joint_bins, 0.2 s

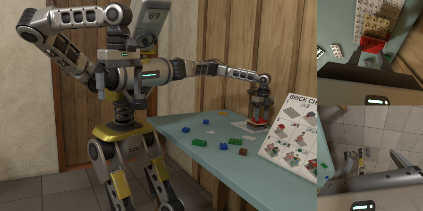R joints -13 129 31 103 -51 92 -151, 368 -323 344, 0 0 -100, 0 -100 0, 110. L joints 103 99 -111 79 -91 81 -39, 286 631 79, 0 1 -100, 33 94 1, 48. Torso joints 349. Base. Camera 1036 -780 497, -72 65 -23, 67 74 1

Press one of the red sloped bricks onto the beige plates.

127 129 129 127 129 128 128 255 125 126 124 125 131 121 127 111 128 128 128 128
